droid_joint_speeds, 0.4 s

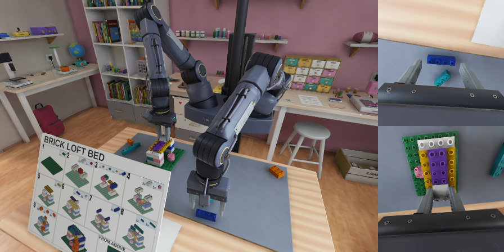R joints 11 33 16 114 -44 44 38, 415 -203 98, 0 0 -100, -2 -100 0, 30. L joints -16 74 -13 46 -8 65 21, 645 72 55, 0 0 -100, 9 -100 0, 77. Torso joints 542. Base. Camera 993 162 557, -79 -33 -51, -39 92 0

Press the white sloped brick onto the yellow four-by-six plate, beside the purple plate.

[0.00, -0.01, 0.01, -0.01, 0.02, 0.02, -0.02, 1.00, 0.01, 0.03, 0.00, -0.02, 0.00, -0.02, 0.00, 0.30, -0.001, 0.000, 0.000, 0.000]
